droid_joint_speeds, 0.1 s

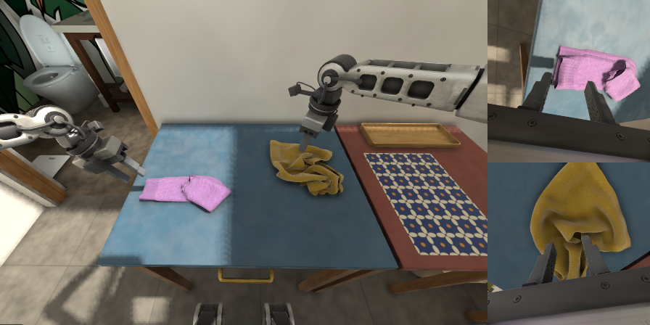R joints 89 37 -100 83 -89 76 -12, 517 -184 237, 3 6 -100, 85 -53 0, 39. L joints 81 70 -101 93 -72 61 21, 431 320 192, 3 -38 -92, 8 -92 38, 50. Torso joints 436. Base. Head 0 50. Camera 117 0 621, 64 0 -77, 0 -100 0

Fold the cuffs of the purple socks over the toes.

[-0.24, 0.29, 0.06, -0.41, -0.08, -0.37, 0.39, 0.65, 0.06, -0.21, -0.14, 0.12, -0.53, 0.04, 0.55, 0.55, 0.026, 0.000, 0.000, 0.00, 0.00, 0.00]
